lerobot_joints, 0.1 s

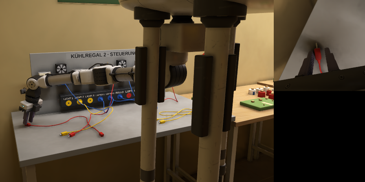R joints -15 82 -93 38 82 -64 16, 869 443 27, 25 21 -94, 64 -77 -1, 28. Torso joints 680. Base. Camera -566 554 508, 86 -45 -24, -46 -89 0
{"j1.pos": -15.4, "j2.pos": 82.0, "j3.pos": -92.5, "j4.pos": 38.1, "j5.pos": 82.2, "j6.pos": -63.6, "j7.pos": 15.9, "grip.pos": 25, "t1.pos": 679.8, "forward.pos": 0.0, "left.pos": 0.0, "turn_left.pos": 0.0}

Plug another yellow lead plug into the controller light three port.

{"j1.pos": -14.5, "j2.pos": 83.9, "j3.pos": -91.4, "j4.pos": 40.1, "j5.pos": 82.1, "j6.pos": -65.9, "j7.pos": 16.7, "grip.pos": 25, "t1.pos": 679.9, "forward.pos": -0.1, "left.pos": 0.0, "turn_left.pos": 0.0}
